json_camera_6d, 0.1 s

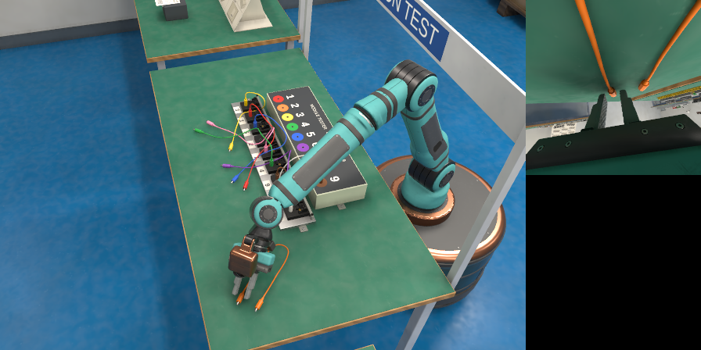R -57 314 1278, -29 96 -1, 92 28 -27, 24. Base. Camera 1962, 0 -69 -72
{"arm": {"position": [-0.057, 0.314, 1.278], "rotation": [0.253, 0.090, 0.963, 0.922, 0.278, -0.268], "gripper": 0.024}, "base": [0.000, 0.000, 0.000]}

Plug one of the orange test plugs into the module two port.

{"arm": {"position": [-0.057, 0.318, 1.282], "rotation": [0.247, 0.099, 0.964, 0.923, 0.279, -0.265], "gripper": 0.024}, "base": [0.000, 0.000, 0.000]}
